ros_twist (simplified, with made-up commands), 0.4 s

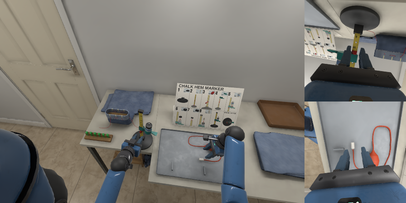R 536 -163 887, -4 28 -96, 96 29 5, 37. L 489 230 915, 90 -2 -44, 3 100 2, 27. Base. Camera 106 24 1671, 66 21 -72, 30 -95 0

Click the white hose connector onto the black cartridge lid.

right_twist: {linear: {x: -0.021, y: -0.034, z: -0.027}, angular: {x: -0.02, y: 0.09, z: -0.28}}
right_gripper: {position: 0.037}
left_twist: {linear: {x: 0.000, y: 0.000, z: 0.000}, angular: {x: 0.00, y: 0.00, z: 0.00}}
left_gripper: {position: 0.027}
cmd_vel: {linear: {x: 0.000, y: 0.000}, angular: {z: 0.000}}
